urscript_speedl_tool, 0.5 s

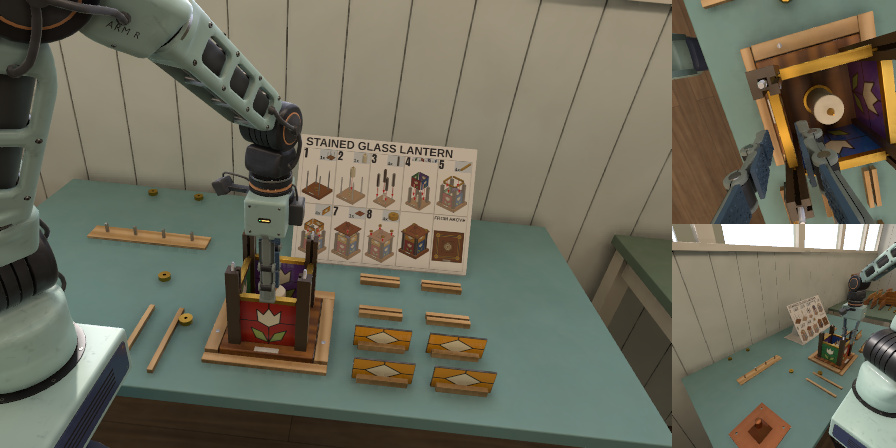R -72 497 622, 0 100 0, 7 0 100, 28. Base. Camera 657, 4 51 86, 100 -8 0

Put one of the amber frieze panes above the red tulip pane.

speedl(in_tool([-0.111, -0.017, -0.139, 0.00, -0.01, 0.00]), a=5)
rq_move(177)
set_base([0.000, 0.000, 0.000])
